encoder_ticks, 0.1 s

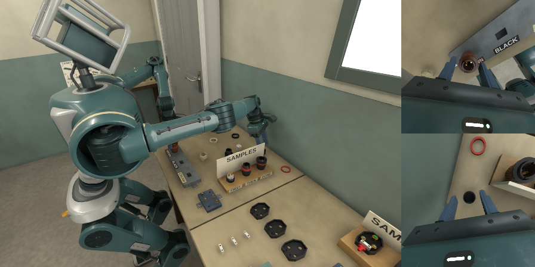R joints 91 4 -114 43 -92 78 -78, 642 -132 63, 18 -30 -94, -87 -50 -1, 52. L joints 103 31 -114 135 -95 70 -126, 278 94 72, 0 0 -100, -75 -66 0, 52. Torso joints 335. Base. Camera 103 -684 598, 33 79 -53, 90 -43 -8
3086,2090,756,2541,1001,2937,1159,52,3217,2401,753,3587,971,2847,613,52,335,0,0,2048

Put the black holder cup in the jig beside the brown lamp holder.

3087,2090,756,2541,1001,2937,1159,52,3201,2406,767,3587,967,2862,912,53,335,0,0,2048
